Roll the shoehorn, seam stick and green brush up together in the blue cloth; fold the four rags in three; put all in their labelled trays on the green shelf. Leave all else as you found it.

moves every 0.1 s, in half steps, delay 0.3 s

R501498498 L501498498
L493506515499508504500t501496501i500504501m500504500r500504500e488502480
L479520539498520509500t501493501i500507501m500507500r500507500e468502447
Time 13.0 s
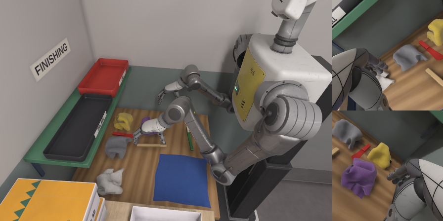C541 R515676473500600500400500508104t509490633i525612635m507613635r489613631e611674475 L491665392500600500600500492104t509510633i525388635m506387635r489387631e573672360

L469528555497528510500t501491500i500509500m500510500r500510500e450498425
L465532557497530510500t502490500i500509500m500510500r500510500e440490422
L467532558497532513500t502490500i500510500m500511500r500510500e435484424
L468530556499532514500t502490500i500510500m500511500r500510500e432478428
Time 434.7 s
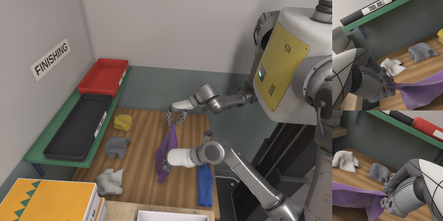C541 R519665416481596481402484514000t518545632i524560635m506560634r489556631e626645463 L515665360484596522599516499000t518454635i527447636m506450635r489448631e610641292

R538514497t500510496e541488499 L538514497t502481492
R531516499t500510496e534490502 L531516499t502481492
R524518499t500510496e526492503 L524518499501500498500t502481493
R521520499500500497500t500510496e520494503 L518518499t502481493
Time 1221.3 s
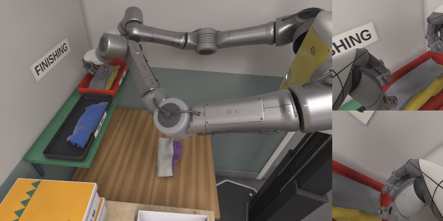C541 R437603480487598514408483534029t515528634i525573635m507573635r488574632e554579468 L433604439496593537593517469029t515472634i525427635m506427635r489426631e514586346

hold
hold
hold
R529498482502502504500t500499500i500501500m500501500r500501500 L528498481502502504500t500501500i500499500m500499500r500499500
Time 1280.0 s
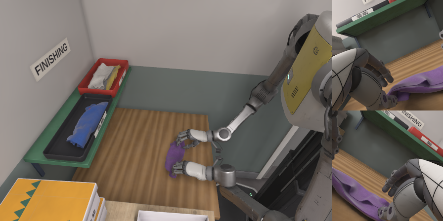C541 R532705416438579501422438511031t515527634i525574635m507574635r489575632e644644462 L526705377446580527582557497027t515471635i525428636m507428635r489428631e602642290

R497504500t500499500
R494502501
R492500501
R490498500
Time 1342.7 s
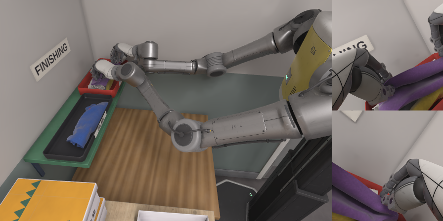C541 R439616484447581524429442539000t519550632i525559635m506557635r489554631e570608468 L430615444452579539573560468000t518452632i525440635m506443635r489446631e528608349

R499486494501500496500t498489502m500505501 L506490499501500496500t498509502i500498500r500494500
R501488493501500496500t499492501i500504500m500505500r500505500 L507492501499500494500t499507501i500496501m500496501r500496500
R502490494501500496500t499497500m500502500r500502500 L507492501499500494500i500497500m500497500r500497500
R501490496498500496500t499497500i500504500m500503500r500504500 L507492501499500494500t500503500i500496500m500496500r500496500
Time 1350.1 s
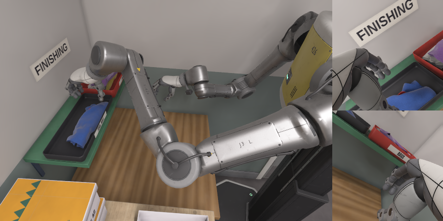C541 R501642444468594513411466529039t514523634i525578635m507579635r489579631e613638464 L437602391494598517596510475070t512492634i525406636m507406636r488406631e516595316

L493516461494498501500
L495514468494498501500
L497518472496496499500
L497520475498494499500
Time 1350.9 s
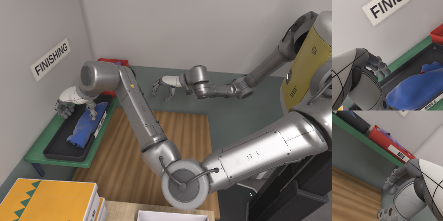C541 R501642444468594513411466529039t514523634i525578635m507579635r489579631e613638464 L433610373495599511597508479072t511493634i525405636m507405636r488404631e519597305

hold
hold
hold
hold
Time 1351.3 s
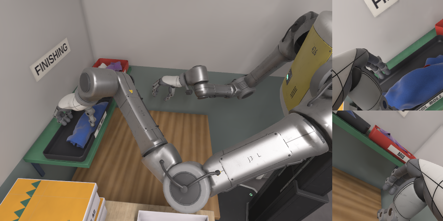C541 R501642444468594513411466529039t514523634i525578635m507579635r489579631e613638464 L432614370495599509598507481073t511493634i525405636m507405636r488404631e520598304

hold
L503498502
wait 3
L498506503500496500500t500499500i500503500m500503500r500503500
L492514504498494499500t500498500i500505500m500504500r500505500
L490518503r500504500
L492518504498496499500t500498500
L496518502498494499500
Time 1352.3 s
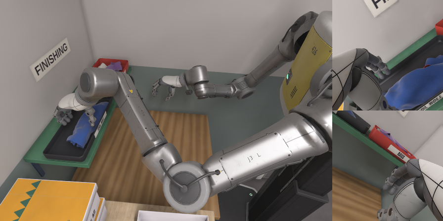C541 R501642444468594513411466529039t514523634i525578635m507579635r489579631e613638464 L432614370495599509598507481072t511493634i525405636m507405636r488404631e520598305

L499516502498494499500t500498500i500501500m500502500r500501500
L500516500t500498500
L502516501t500498500
L503516500500500500500t500500499i500501500r500502500e499500502
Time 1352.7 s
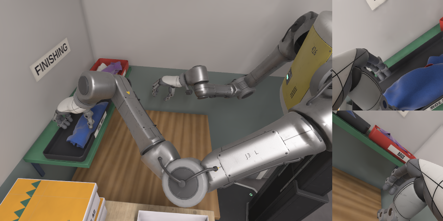C541 R501642444468594513411466529039t514523634i525578635m507579635r489579631e613638464 L429619371496600508599505486066t512491634i525409636m507409636r488409631e520599308

L503516500t500495499i500504500m500503499r500505500
L503516500t500499500i500501500m500500499r500500499
L502516501t500499500i500499500r500498500
L502514501
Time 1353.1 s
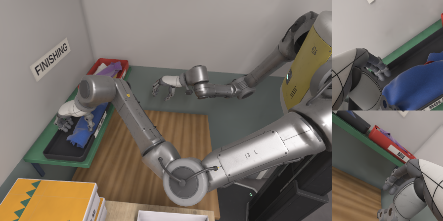C541 R501642444468594513411466529039t514523634i525578635m507579635r489579631e613638464 L429622371497600507599504487063t512490634i525410636m507410636r488409631e521600308

L503512502500500500500
L504508501
hold
hold
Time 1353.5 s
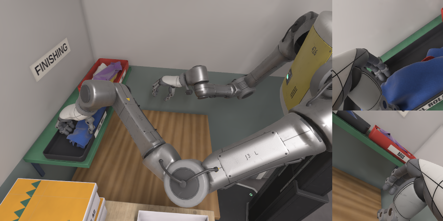C541 R501642444468594513411466529039t514523634i525578635m507579635r489579631e613638464 L429626371497600507599504487061t512488634i525411636m507411635r488410631e521601308

hold
hold
hold
hold
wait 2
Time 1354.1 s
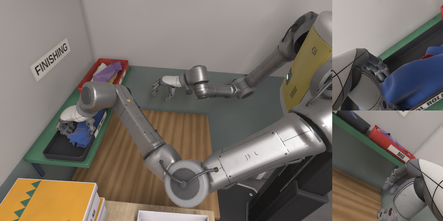C541 R501642444468594513411466529039t514523634i525578635m507579635r489579631e613638464 L429628371497600508599504487061t512488634i525411636m507410635r488409631e522601308

hold
hold
Lt500500501
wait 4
Lt500500499
hold
Lt500501499
Lt500499500i500501500r500501500
Lt501496500i500504500m500504500r500504500
Lt501492500i500508500m500507500r500508500
Lt502490500i500510500m500510500r500510500
Lt502490500i500505500m500506500r500505500
Lt500497500i500505500m500504500r500505500
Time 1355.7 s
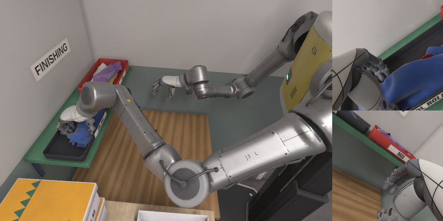C541 R501642444468594513411466529039t514523634i525578635m507579635r489579631e613638464 L429628371497600507599504487057t513486634i525413636m507413635r488412631e522601308

Lt500498500m500503500
Li500502500m499500500r500505500
Lt500494499i500503499m500501500r500505500
Lt501491499i499505499m500502500r500505500
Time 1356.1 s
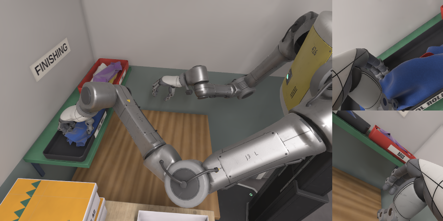C541 R501642444468594513411466529039t514523634i525578635m507579635r489579631e613638464 L429628371497600507599504487040t514478634i525422636m507421635r489421632e522602308

Lt500492499
Lt500494499i500503500m500503500r500503500
Lt500496500i500502500r500504500
Lt500498500
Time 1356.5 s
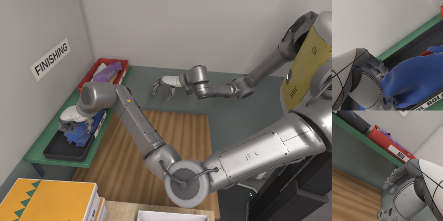C541 R501642444468594513411466529039t514523634i525578635m507579635r489579631e613638464 L429628371497600507599504487032t515473633i524426635m507423635r489426632e522602308

Lt500499500m500501500r500504499
Lr500504499
Lt500499500
hold
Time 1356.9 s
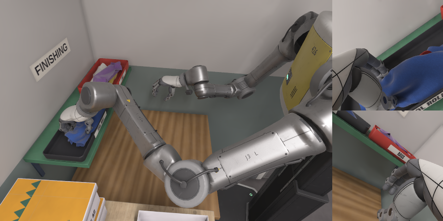C541 R501642444468594513411466529039t514523634i525578635m507579635r489579631e613638464 L429628371497600508599504487029t515472634i524428635m507425635r489428632e522602308

Lt500499500
hold
hold
Lt500499500
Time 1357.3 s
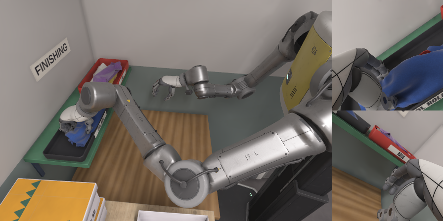C541 R501642444468594513411466529039t514523634i525578635m507579635r489579631e613638464 L429628371497600508599504487030t515473634i524428635m507426635r488430632e522602308

hold
hold
Li500500501r500502500
hold
Lt500499500
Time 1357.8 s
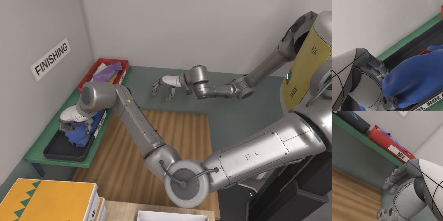C541 R501642444468594513411466529039t514523634i525578635m507579635r489579631e613638464 L429628371497600508599504487030t515473634i524428635m507426635r488430632e522602308

Lm500501501r500502499
hold
Lt500498500i500501500m500501500r500503500
hold
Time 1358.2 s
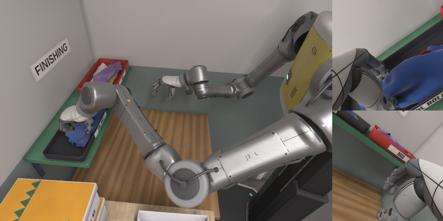C541 R501642444468594513411466529039t514523634i525578635m507579635r489579631e613638464 L429628371497600508599504487030t515473634i524428636m507426635r488430632e522602308

Lm500501500
Lt500498500i500501500m500501500
Lr500502499
Lt500497500i500501500m500501500r500503499
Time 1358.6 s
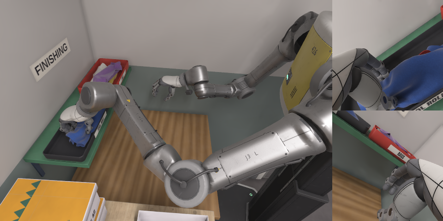C541 R501642444468594513411466529039t514523634i525578635m507579635r489579631e613638464 L429628371497600508599504487029t515473634i524429636m507427635r488432632e522602308

Li500502500m500501500
Lm500501500
Lt501496499m500501500r500503499
Li500502499m500501500
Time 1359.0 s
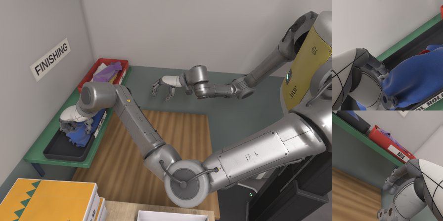C541 R501642444468594513411466529039t514523634i525578635m507579635r489579631e613638464 L429628371497600508599504487028t515473635i524429636m507428635r488432632e522601308

Lm500501500
hold
Lr500503500
hold
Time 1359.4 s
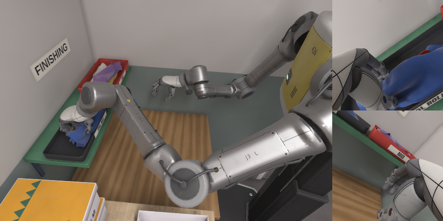C541 R501642444468594513411466529039t514523634i525578635m507579635r489579631e613638464 L429628371497600508599504487027t515473635i524431636m506429635r488433632e522601308

hold
hold
hold
hold
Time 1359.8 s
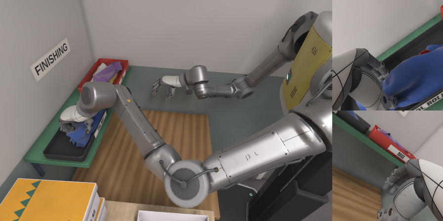C541 R501642444468594513411466529039t514523634i525578635m507579635r489579631e613638464 L429628371497600507599504487026t515473634i524431635m506430635r488433632e522601308

hold
hold
hold
hold
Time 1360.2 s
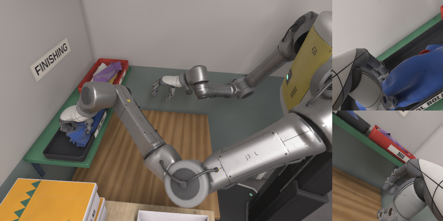C541 R501642444468594513411466529039t514523634i525578635m507579635r489579631e613638464 L429628371497600507599504487026t515473634i524431635m506430635r488433632e522601308

hold
hold
hold
hold
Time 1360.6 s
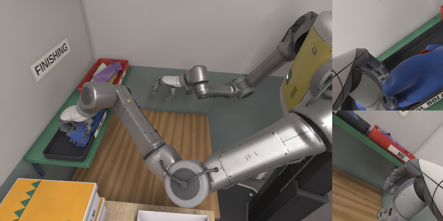C541 R501642444468594513411466529039t514523634i525578635m507579635r489579631e613638464 L429628371497600507599504487026t515473634i524431635m506430635r488433632e522601308

hold
hold
hold
hold
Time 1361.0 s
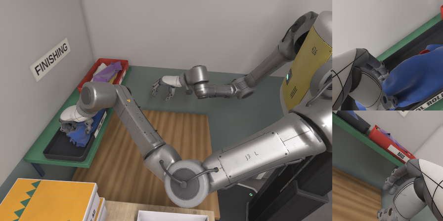C541 R501642444468594513411466529039t514523634i525578635m507579635r489579631e613638464 L429628371497600507599504487026t515473634i524431635m506430635r488433632e522601308

hold
hold
hold
hold
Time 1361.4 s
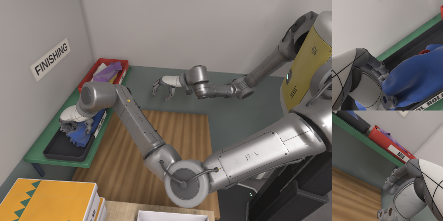C541 R501642444468594513411466529039t514523634i525578635m507579635r489579631e613638464 L429628371497600507599504487026t515473634i524431635m506430635r488433632e522601308

hold
hold
hold
Lt501494500i500502500m500501500
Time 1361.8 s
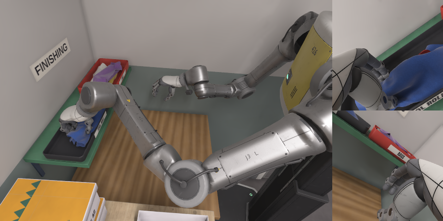C541 R501642444468594513411466529039t514523634i525578635m507579635r489579631e613638464 L429628371497600507599504487026t515473634i524431635m506430635r488433632e522601308

Lt501490498i500505499m500502499
Lt501488497m500502499
Lt501488497i500506498m500502499r500503499
Lt501488498
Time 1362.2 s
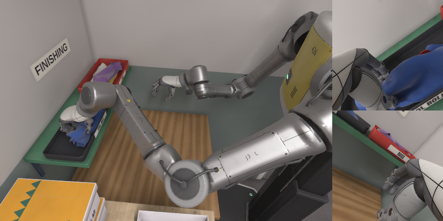C541 R501642444468594513411466529039t514523634i525578635m507579635r489579631e613638464 L429628371497600507599504487026t515472635i525431636m506430635r488433632e522601308

Lt501489498r500504498
Lt501488498
Lt501488497
Lt501488497r500503499
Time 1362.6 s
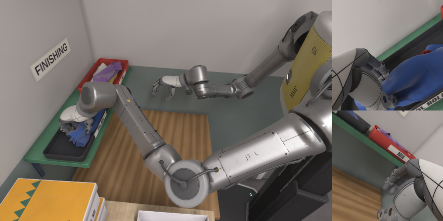C541 R501642444468594513411466529039t514523634i525578635m507579635r489579631e613638464 L429628371497600507599504487024t515472635i525431635m506432634r488433632e522601308

Lt501489497
Lt501489498i499506499
Lt501489498
Lt501489498
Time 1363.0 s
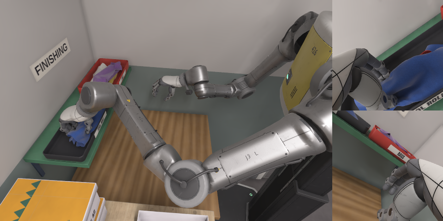C541 R501642444468594513411466529039t514523634i525578635m507579635r489579631e613638464 L429628371497600508599504487024t515471635i525431635m506432634r488433632e522601308

Lt501488497
Lt501488497
Lt501488497
Lt501489497
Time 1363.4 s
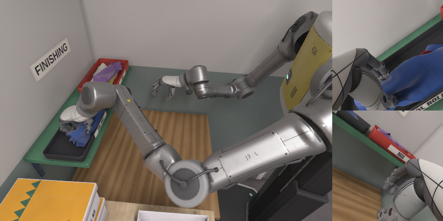C541 R501642444468594513411466529039t514523634i525578635m507579635r489579631e613638464 L429628371497600508599504487024t515471635i525431636m506432634r488433632e522601308

Lt501489497
Lt501489498
Lt501489498
Lt501488498
Lt501488497
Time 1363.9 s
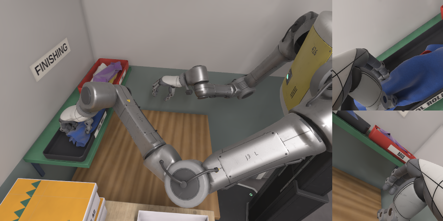C541 R501642444468594513411466529039t514523634i525578635m507579635r489579631e613638464 L429628371497600508599504487024t515471634i525431636m506432634r488433632e522602308

Lt501488497
Lt501488497
Lt501489497
Lt501489497
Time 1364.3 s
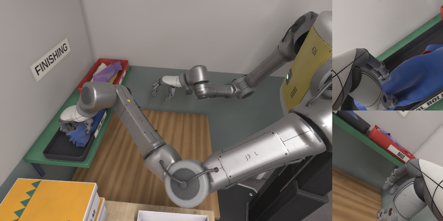C541 R501642444468594513411466529039t514523634i525578635m507579635r489579631e613638464 L429628371497600508599504487024t515471635i525431636m506432634r488433632e522602308

Lt501489498
Lt501489498
Lt501489498
Lt501489498
Lt501489498
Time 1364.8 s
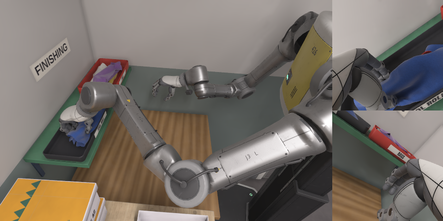C541 R501642444468594513411466529039t514523634i525578635m507579635r489579631e613638464 L429628371497600508599504487023t515471634i525431636m506432634r488432632e522602308

Lt501489497
Lt501489497
Lt501489497
Lt501489498
